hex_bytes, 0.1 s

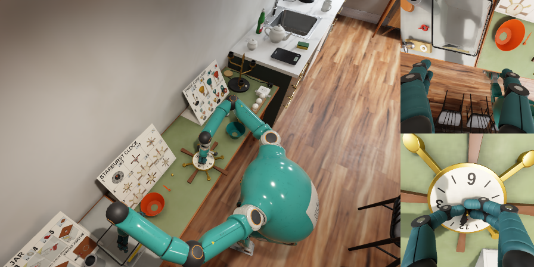R 25 1267 751, 0 100 -1, -37 -1 -93, 3, tips 0 -13 130, 12 3 128, -12 11 132. L -278 1006 253, 0 100 0, 39 0 92, 126, tips 0 75 145, 12 -74 147, -12 -74 147. Base. Camera 1298, 0 80 60, 100 0 0

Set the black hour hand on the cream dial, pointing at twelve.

7FF801816800800800FFF8007FF81A800800800800800800800800800800800800000800800800800800800800800800800800800
